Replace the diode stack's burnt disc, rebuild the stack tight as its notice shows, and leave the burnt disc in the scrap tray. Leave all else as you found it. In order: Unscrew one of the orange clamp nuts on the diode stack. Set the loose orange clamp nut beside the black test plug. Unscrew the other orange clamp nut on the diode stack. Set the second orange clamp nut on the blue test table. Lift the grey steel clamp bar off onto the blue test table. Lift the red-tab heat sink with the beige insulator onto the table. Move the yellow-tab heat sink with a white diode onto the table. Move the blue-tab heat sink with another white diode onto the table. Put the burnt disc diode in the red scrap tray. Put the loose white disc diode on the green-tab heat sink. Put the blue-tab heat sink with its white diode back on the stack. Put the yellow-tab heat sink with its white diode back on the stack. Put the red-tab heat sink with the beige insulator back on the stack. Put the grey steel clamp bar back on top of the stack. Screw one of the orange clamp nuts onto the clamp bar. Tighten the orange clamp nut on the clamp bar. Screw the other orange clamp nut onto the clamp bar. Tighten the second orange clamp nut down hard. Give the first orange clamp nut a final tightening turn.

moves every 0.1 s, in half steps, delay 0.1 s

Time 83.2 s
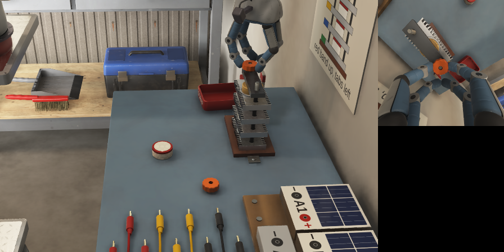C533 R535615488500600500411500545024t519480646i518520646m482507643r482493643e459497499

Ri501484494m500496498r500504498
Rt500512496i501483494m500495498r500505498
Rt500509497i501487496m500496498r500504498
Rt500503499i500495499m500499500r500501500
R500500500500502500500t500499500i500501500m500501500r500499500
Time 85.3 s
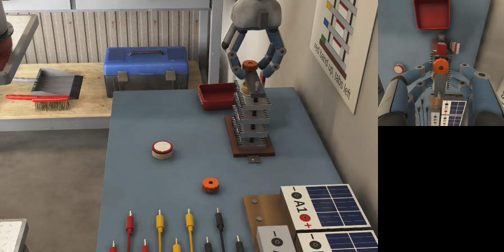C533 R533615480500600500600500504035t519474646i518525646m482525646r482475647e458497495

R484500507500624500500
R485500511500624500500
R487500515500624500500
R490500516500626500500
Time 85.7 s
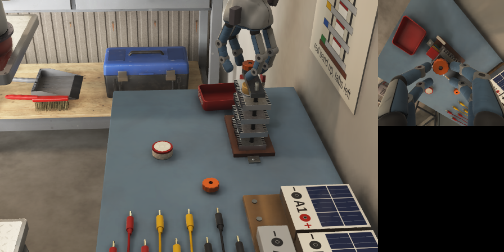C533 R530615481500600500565500424035t519474646i518525646m482525646r482475647e456495496

R495500518503626501500
R498500519502624499500
R502500519500624500500
R506500519500624500500
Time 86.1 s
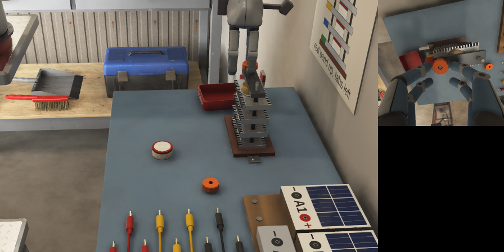C533 R528615485500600500482500402035t519474646i518525646m482525646r482475647e455494498

R511500515502624499500
R512500512502624499500
R516500510503626501500
R517500508501616502500
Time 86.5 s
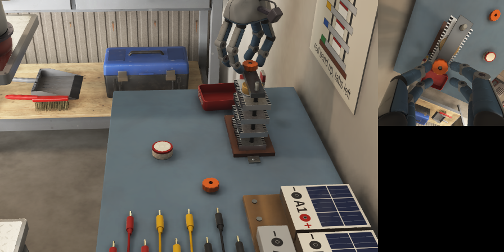C533 R531615488500600500412500453035t519474646i518525646m482525646r482475647e456494499

R512500503500574500500
R504500500500530500500
R500500500500506500500
hold
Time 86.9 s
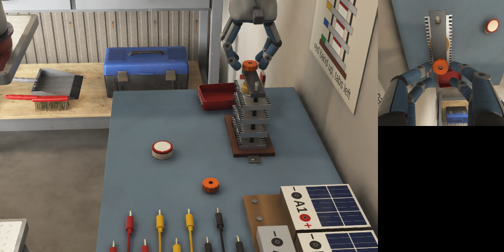C533 R533615489500600500400500496035t519474646i518525646m482525646r482475647e458496500

Rt500501500i500499500m500499500r500502500
Rt500505500i500495500m500496500r500505500
R502500499r500505500
Rt500505500i500495500m500496500r500505500
R500502500500496500500t500499500i500499500m500496500r500504500
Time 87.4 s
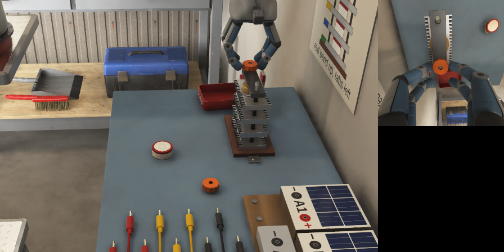C533 R533615489500600500400500496029t519478647i518522647m482523646r482479647e458496500

R497500499500486500500m500496501
R495500498500468500500t500507498i500491497m500493498r500508497
R489500496500432500500t500514495i500481493m500485494r500516493
R487500495500398500500t500519493i500475489m500479490r500522489
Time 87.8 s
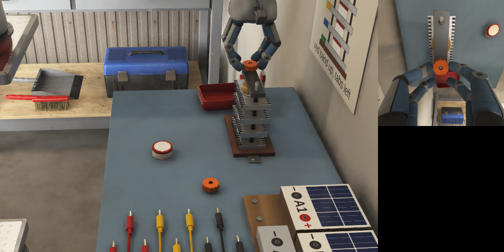C533 R532615488500600500401500485027t519478647i518521647m482518646r482483646e457495500

R485500491499380498500i500476490r500517492
R485500487499376498500t500518494i500475490m500490496r500511496
R491498484498376501500r500510496
R494498483498376501500
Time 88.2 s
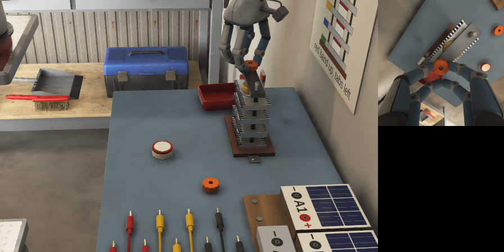C533 R529615487501600500442501419023t519480646i518519646m482507641r482496641e456494499

R498500481498376501500t499516494i500478492m500492497r500507497
R502500479500376500500t499513495i500481493m500495498r500504498
R505500482500376500500t499511496i500484495m500498500r500501500
R508500483499378498500t500510497i500486496m500501500r500499501
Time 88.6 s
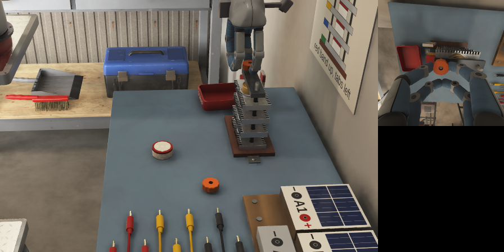C533 R529615483500600500527500404023t518481647i518520646m482508642r482496642e456494497

R513500485497378499500t500509497i500488496m500501500r500498501
R515500489498376501500t500508497i500489496m500502500
R516500493498376501500t500507498i500490497m500502501r500497501
R518500496500376500500i500491497m500503501r500497501
